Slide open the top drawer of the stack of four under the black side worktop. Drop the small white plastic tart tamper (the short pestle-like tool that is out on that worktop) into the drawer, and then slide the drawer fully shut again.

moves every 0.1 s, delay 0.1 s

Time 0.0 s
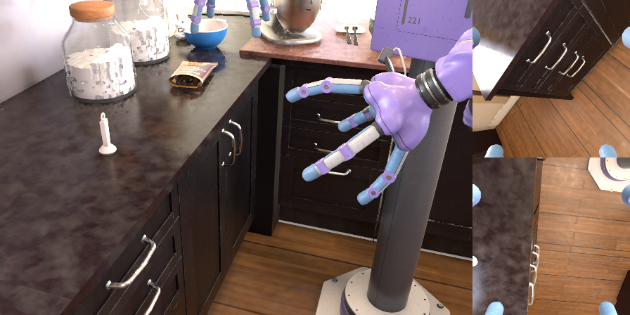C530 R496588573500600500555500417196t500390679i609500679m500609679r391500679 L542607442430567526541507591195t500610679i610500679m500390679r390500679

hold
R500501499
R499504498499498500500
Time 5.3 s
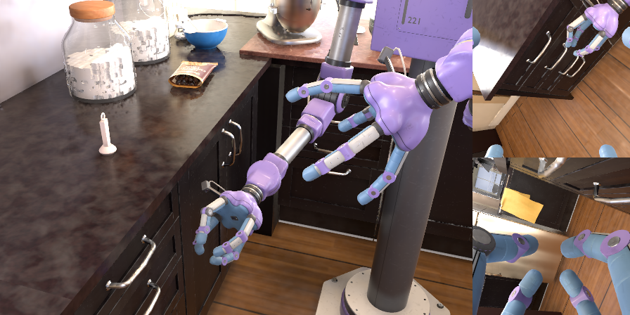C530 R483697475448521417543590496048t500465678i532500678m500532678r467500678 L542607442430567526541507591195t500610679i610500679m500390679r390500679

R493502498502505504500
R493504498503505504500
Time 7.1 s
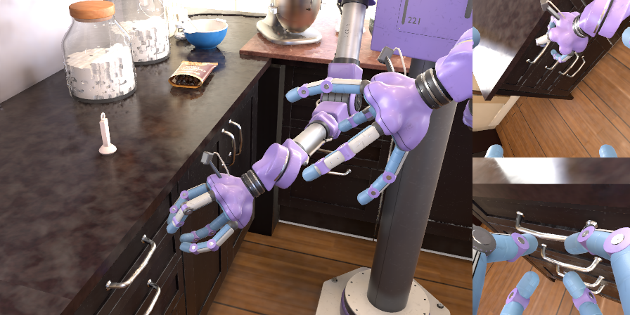C530 R469677470418550473530579553050t500465679i534500678m500535679r465500679 L542607442430567526541507591195t500610679i610500679m500390679r390500679

hold
hold
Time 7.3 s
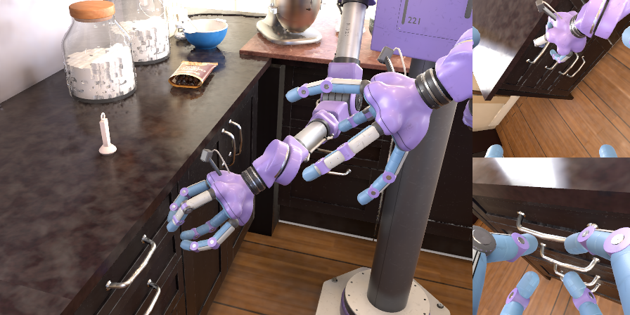C530 R469677469418551474531578555050t500465679i534500678m500535679r465500679 L542607442430567526541507591195t500610679i610500679m500390679r390500679

R493509497
R485518493
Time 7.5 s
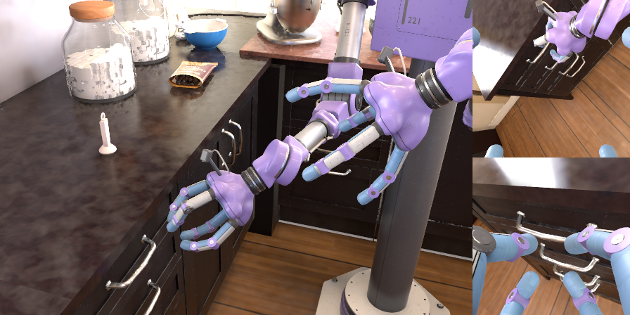C530 R468678469418551474531578554050t500465679i534500678m500535679r465500679 L542607442430567526541507591195t500610679i610500679m500390679r390500679

R479524491
R479525490
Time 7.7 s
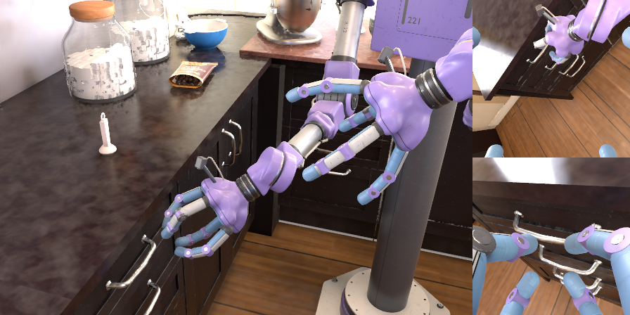C530 R464683467418551474531578555050t500465679i534500678m500535679r465500679 L542607442430567526541507591195t500610679i610500679m500390679r390500679

R479522491
R480517492
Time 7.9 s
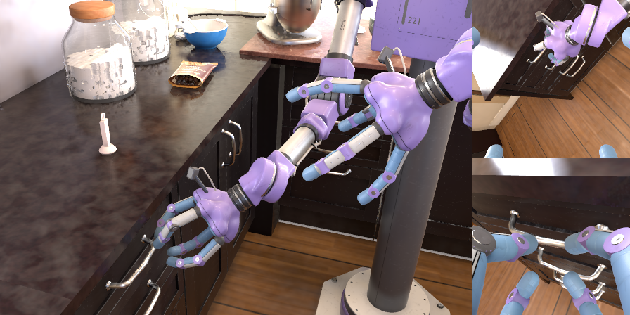C530 R459688465418551474531578555050t500465679i534500678m500535679r465500679 L542607442430567526541507591195t500610679i610500679m500390679r390500679

R481511494
R481509495
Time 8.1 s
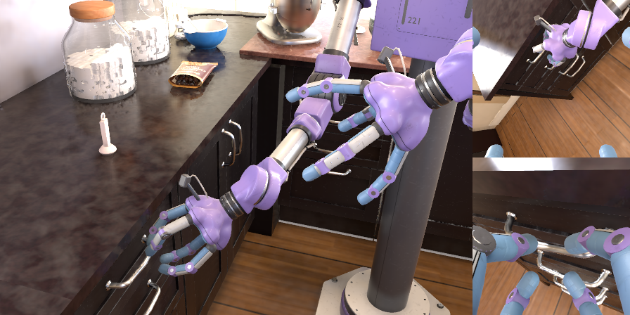C530 R455690464418550474531578554050t500465679i534500678m500535679r465500679 L542607442430567526541507591195t500610679i610500679m500390679r390500679

R481508495500499499500
R483507495
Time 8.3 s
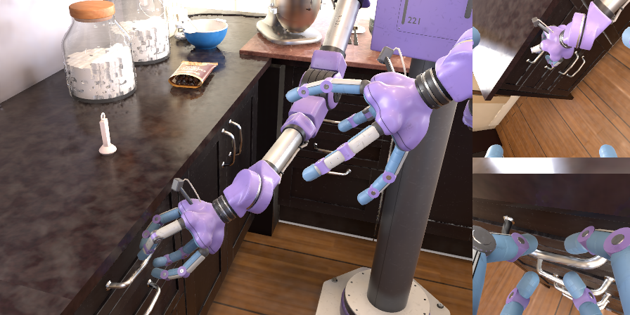C530 R451692462418551474531578555050t500465679i534500678m500535679r465500679 L542607442430567526541507591195t500610679i610500679m500390679r390500679

R489504497
hold
